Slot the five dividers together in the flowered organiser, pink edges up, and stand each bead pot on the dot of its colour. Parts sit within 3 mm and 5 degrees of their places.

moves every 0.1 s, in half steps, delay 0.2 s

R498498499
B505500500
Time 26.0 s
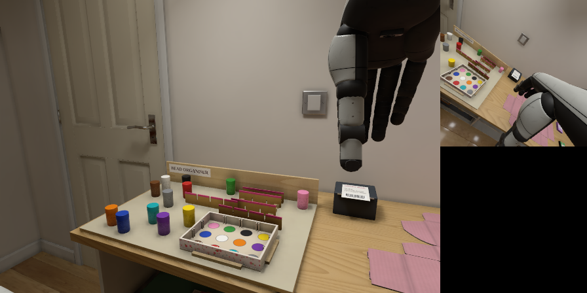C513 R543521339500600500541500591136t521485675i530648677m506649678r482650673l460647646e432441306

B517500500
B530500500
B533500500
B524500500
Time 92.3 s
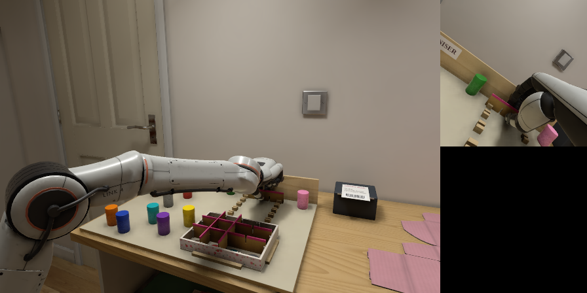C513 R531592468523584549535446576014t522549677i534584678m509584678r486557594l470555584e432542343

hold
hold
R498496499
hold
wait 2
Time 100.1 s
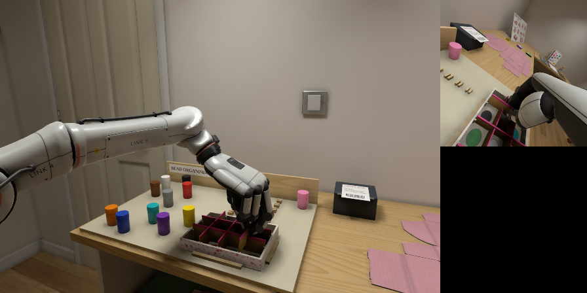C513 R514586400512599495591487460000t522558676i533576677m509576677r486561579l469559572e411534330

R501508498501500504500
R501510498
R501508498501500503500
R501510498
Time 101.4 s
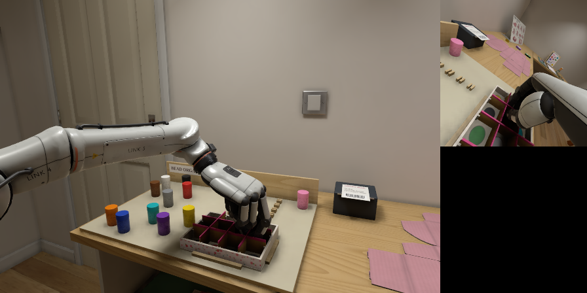C513 R514591400511599495591488460000t522558676i533577677m510576677r486561579l469559572e411534330

Rt500499500i500502500m500502500
Rt500498500i500502500m500502500
Rt500494500i500506500m500506500r500499502l500499502
Rt500493499i500506500r500496505l500498505
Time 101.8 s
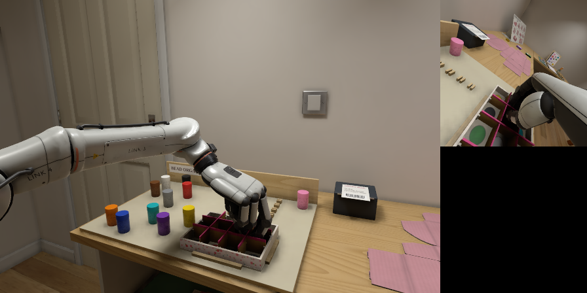C513 R514592401511599495591488460002t522555677i533579677m510579677r486561579l469559572e411534330

R499498497t500495500r500497509
Rr500499506l501498507
Rr500500504l501500505
R500494500i500499500m499500500r500500503l500500504
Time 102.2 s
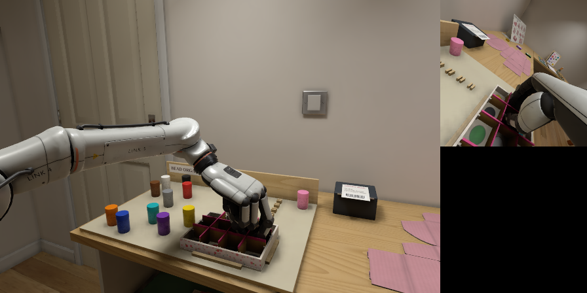C513 R514592400511599495591488460014t521549676i533585677m510584677r486558588l469557578e411534330

R500484500r500500503l500500502e500486500
R498470499r500500503l500500502e500468500
R499456497r500500503l501500502e500458500
R501446498e500458500
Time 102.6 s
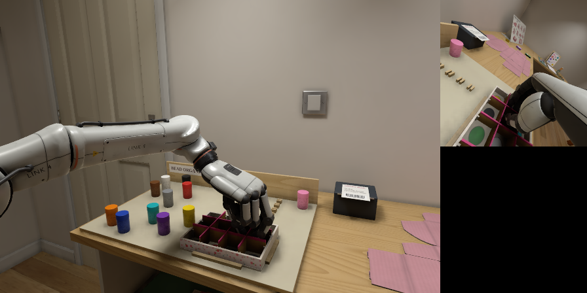C513 R514588401511599495591488460014t521548677i533584677m509584677r486558591l469556582e411531330

R501450498i500500501r500499502l501499501e500460500
R498454499e500460500
R498460499e500460500
R500460500e500460500
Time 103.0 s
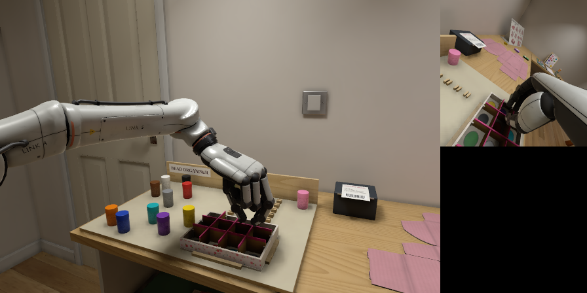C513 R514577400511599495591488460014t522548677i533584678m509584677r486557594l470556584e411522330

R501462498e500460500
R499460497e500460500
R498466499e498460499
R500480500e500468500
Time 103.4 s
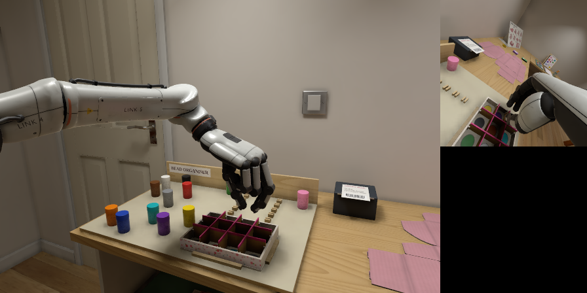C513 R514569400511599495591488460014t522548677i533584678m509584677r486557594l470556584e411513330

hold
hold
R499498497
hold
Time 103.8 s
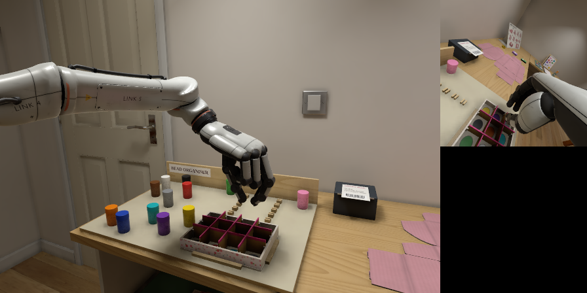C513 R514567401511599495591488460014t522548677i533584678m509584677r486557594l470556584e411509330

hold
R481500517500488500500t500495500i500506500m500506501
R460500537499476502500t500489500i500511500m500512501
R438500555499466504500t500485500i500515500m500515500
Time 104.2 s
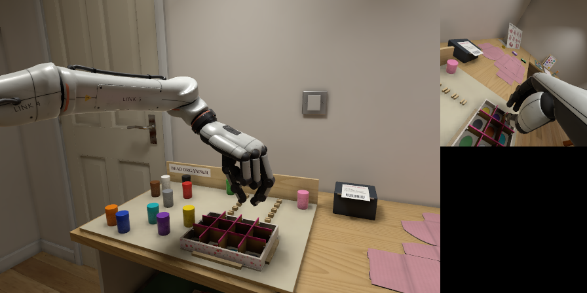C513 R512567402511599495592488463017t521548677i533585678m509585678r486557594l470556584e411509329

R428502566499460504500
R424502571501456504500
R424504571500454506500
R424502571500454506500
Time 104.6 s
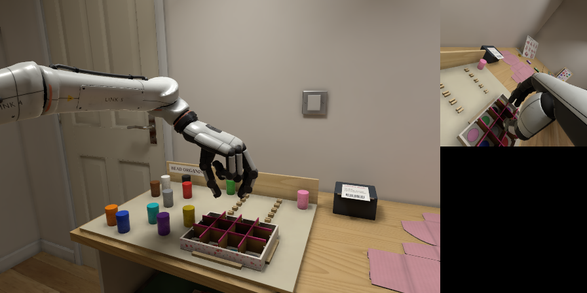C513 R498567416510599496599490491045t521533676i533600678m509600678r486557594l470556584e406508326

R422504572500454506500
R422504570502454507500
R427502570502456507500
R427500570502456507500
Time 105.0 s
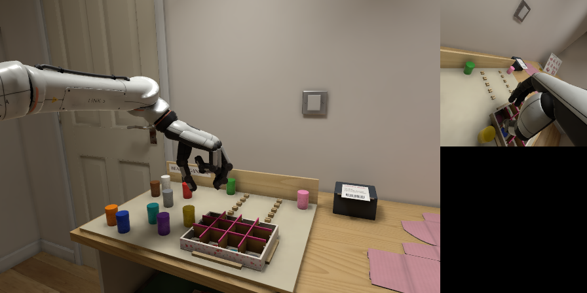C513 R481569431507600498596494526046t521533677i533600678m509600678r486557594l470556584e405508324

R424502573502456507500
R424504571502456505500
R426508572502454507500
R429518568502456507500
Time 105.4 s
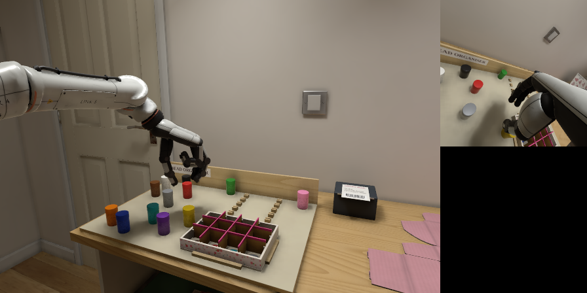C513 R464569447504600498583497556046t521533677i533600678m509600678r486557594l470556584e405508327

R436530562502462507500
R458536540502476505500
R480536521503488503500
R494522504
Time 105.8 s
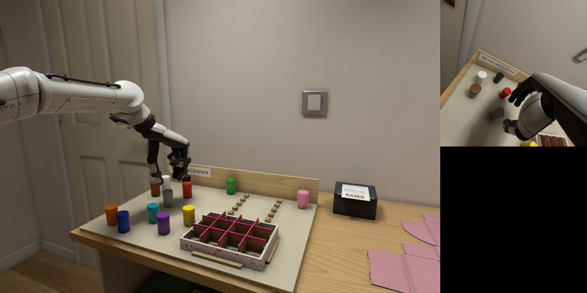C513 R451575460501600498565501576046t521533677i533600678m509600678r486557594l470556584e406509332

R499506497504498501500
hold
hold
hold
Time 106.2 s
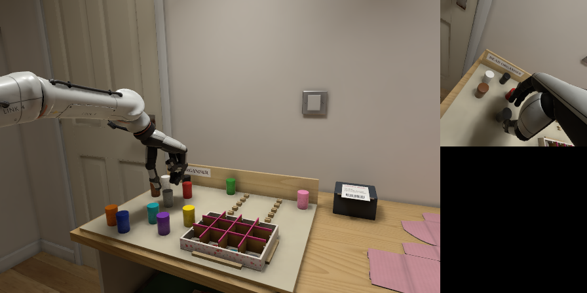C513 R450578461501600500563500578046t521533677i533600678m509600678r486557594l470556584e406509332

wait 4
R503498499
hold
hold
hold
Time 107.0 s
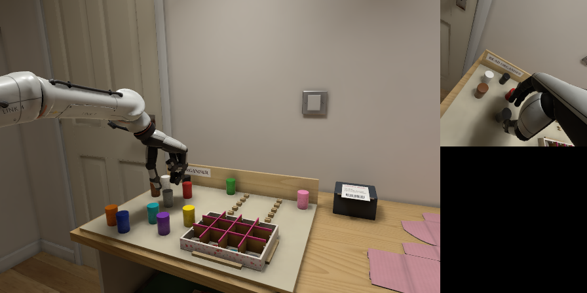C513 R450578461501600500563500578046t521533677i533600678m509600678r486557594l470556584e406509332

R501514498t500506500i500494500m500495500
R501530498499500502500
R501536498t500506500i500494500m500495500
R501526498t500504500i500494500m500495500
R499514497t500504500i500494500m500495500
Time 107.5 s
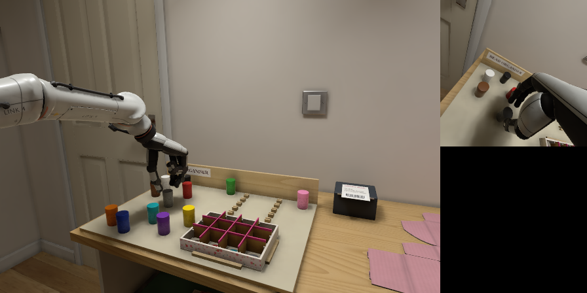C513 R450583461500600499563501578036t522538677i533595678m509596678r486557594l470556584e406509333

Rt500504500i500494500m500495500
Rt500499500i500499499m500495500
Rm500499500
Rt501514497i499492498m500496498r500501498l500500499
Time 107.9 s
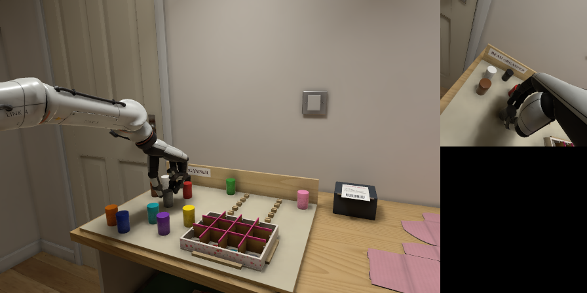C513 R450586461500600499563501578029t521540677i534590679m509590678r486557594l470556584e406509333

Rt502527493i498486497m500491496r500500496l500500496
Rt502526492i498486496m500490495r500500496l501501496
Rt503525492i498485495m500489495r500500496l501501496
Rr500500496l501501497
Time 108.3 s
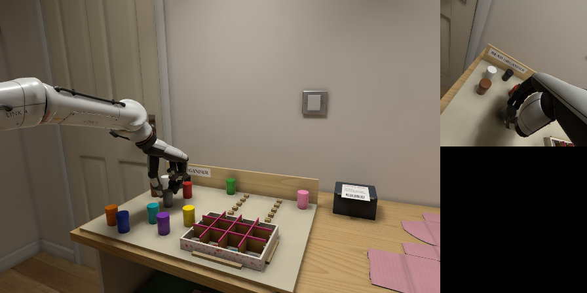C513 R450586461500600499563501578026t521542677i534589679m509589678r486557591l470556582e406509333

Rm499489496r500500496l501501497
R501494498i498486496r500501496l500501497
R504472495r499501496l500501497
R510446489500496500500
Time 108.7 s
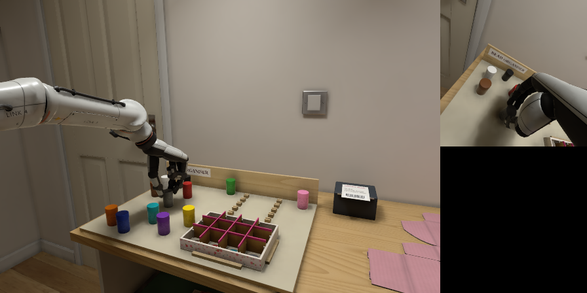C513 R450586461500600499563501578025t521542676i534589678m509589677r486557586l470557577e406509333

R526432467500488500500t503526492i497484495r499501496l500501497
R544432446500480500500m500488495
R556446431500474500500t504529490i497483494m500487494r500502498l500501498
R565462423500470500500t505533489i497481494m499485494r500502499
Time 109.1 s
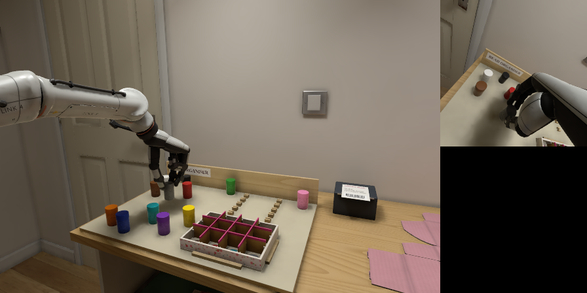C513 R454575456500600499558501581025t521542676i534589678m509589678r486558582l469559574e405508327

R568478420500470500500t505535488r500502499
R570484416500468500500r500502499
R569492418500468500500i496481493
R571496417498468499500
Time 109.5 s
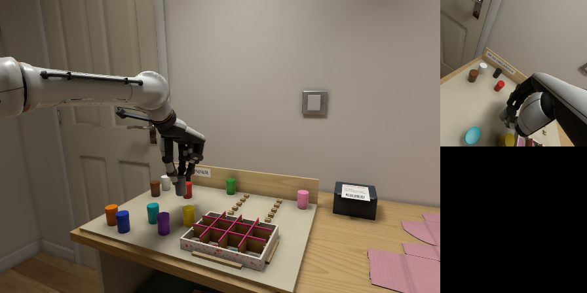C513 R468567440500600500539500592024t521543676i535589679m508588677r486560580l469559573e403508320

R570500416497468501500
R570500416497468501500
R571502417497466501500
R570502416496466501500
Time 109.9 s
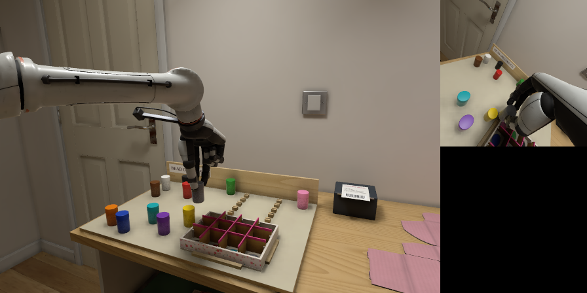C513 R483566422500600501515499599025t521543677i534589678m508588677r486561580l469559572e406508321

R569502418496468501500
R569502418497468501500
R569508418497468501500
R566518421496470501500
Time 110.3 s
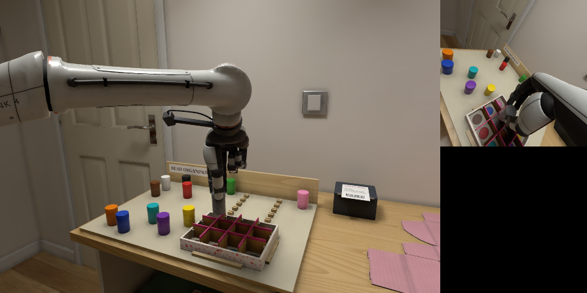C513 R499566404501600502489498599025t521543677i534589678m508588677r486561580l469559572e417509325

R558538431496474501500
R546556446495478502500
R526564469495486502500
R508560490
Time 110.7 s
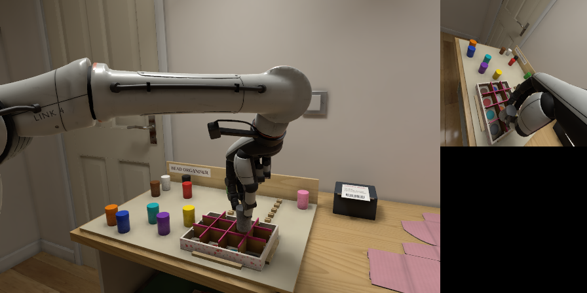C513 R513571389501600502469498595025t521543677i534589678m508588677r486561580l469559572e431513326

R496546499
R496532499
R498514499
hold
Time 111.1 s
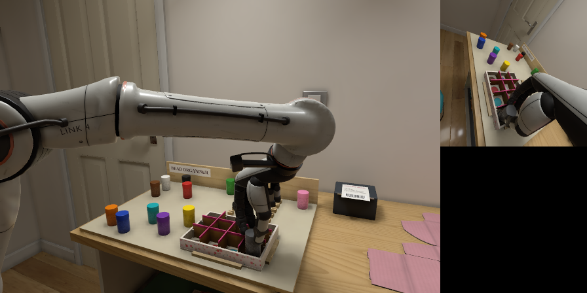C513 R515583386499600501465499594025t521543677i534589678m508588677r486561580l469559572e433514327

hold
R498500499
hold
hold
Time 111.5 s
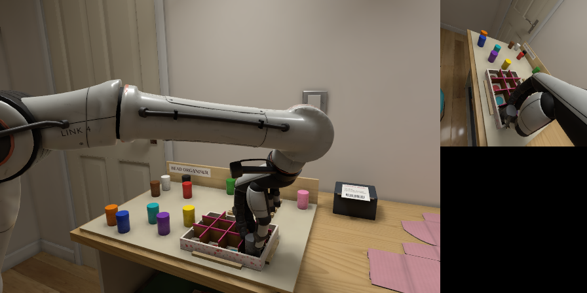C513 R515584386500600500465500594024t521543677i534589678m508588677r486561580l469559572e433514327

R497500501t502518495i498490497m500493497
R497500503499500497500t500501500i500499500m500499500
Rt500499500i500501500m500501500
R498502499500500500500t500499500i500502500m500502500
Rt500499500i500503500m500502500
Rt501499500i500503500m500503500
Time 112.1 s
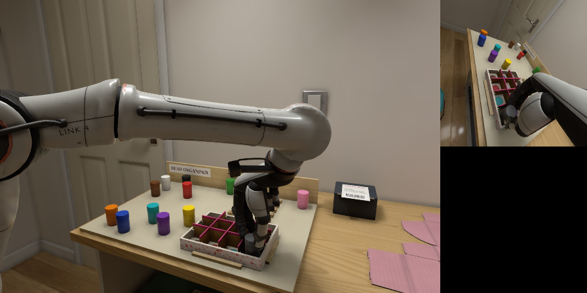C513 R515584386501600500465500594029t521540677i534590678m508589678r486561580l469559572e432513327

Rt501495499i500508500m500506500r500497504l501497503
Rt501496499i500508500r500496505l501496505
Rt500498500i499507500m501503500r500498508l501498508
R497496501t500499500i499507500m501503500r500499505l500499506
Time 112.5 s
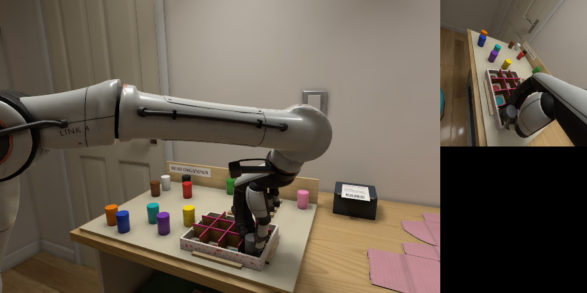C513 R515584386500600500465500594036t521537676i534594678m508595678r486559582l469557574e433513327

R497478501t500497500i500508500m501504500r500500503l501499504
R492460506i500503500r500500503l500500502
R467460522i500499500m500502500r500500503l501500503
R437476540i500497500r500500503
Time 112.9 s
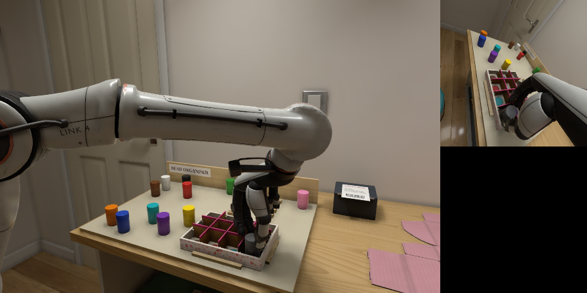C513 R514581387500600500465500594046t521534676i533603678m509599678r486557589l470555581e432513327

R420488553r500500503
R412494556l500500501
R409498559
R412498558
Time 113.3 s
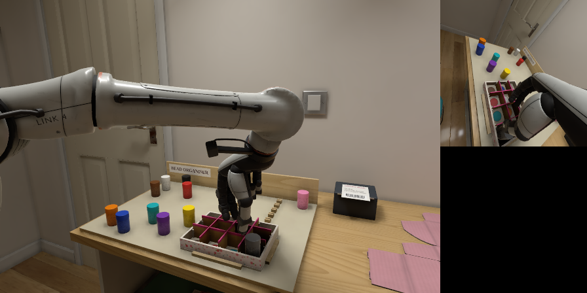C513 R501577396500600499465501594047t521533676i533601678m509600678r486557593l470555584e420510326

R414498559
R412498558
R411500560
R411500560
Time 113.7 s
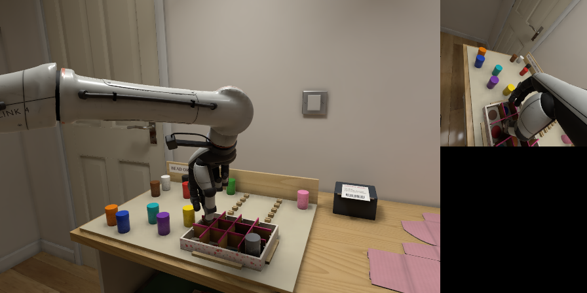C513 R481577409501600499465501594047t521533676i533601678m509600678r486557593l470555585e410508323

R412498558
R412498558
R412498558
R419500554
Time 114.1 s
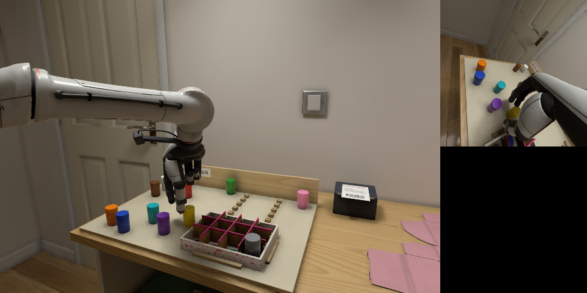C513 R462577422501600499465501594047t521533676i533601678m509600678r486557593l470555585e404508320

R439504542
R458510528
R481506512
hold
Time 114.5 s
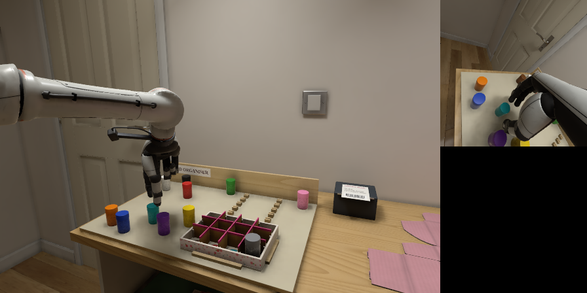C513 R446578432501600499465502594047t521533676i533601678m509600678r486557593l470555585e403508319

R501498498
hold
hold
hold
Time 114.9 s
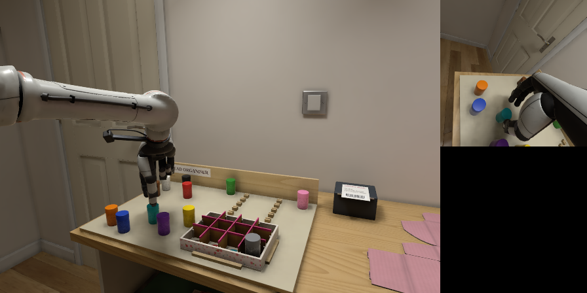C513 R444579433500600500465500594047t521533676i533601678m509600678r486557593l470555585e403507319

hold
R501514498t500504500i500496500m500495500
R501528496
R501532498i500496500m500495500
R501524498t500503500i500496500m500495500
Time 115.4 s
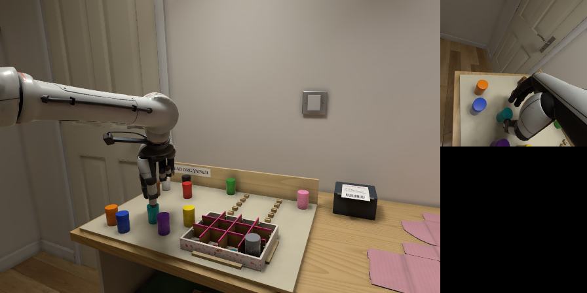C513 R445582433500600500465500594040t522535676i533598678m509597678r486557593l470555585e403508319

R501514498t500503500i500496500m500495500
Rt500503500i500496500m500495500
R500500500t500503500i500496500m500495500
Rt500503500i500496500m500495500
